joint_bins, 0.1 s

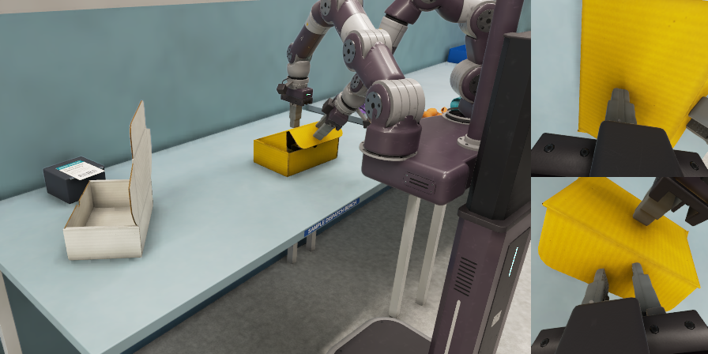R joints -44 5 50 105 -114 28 113, 414 17 131, 65 2 -76, 51 -76 41, 34. L joints -20 54 -10 89 0 46 -68, 521 19 127, 2 -1 -100, -100 -2 -2, 0. Torso joints 703. Base. Camera -487 1075 601, 67 -62 -42, -67 -74 3

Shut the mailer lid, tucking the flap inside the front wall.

130 133 116 134 126 127 90 133 128 128 128 128 128 128 128 0 128 128 128 128
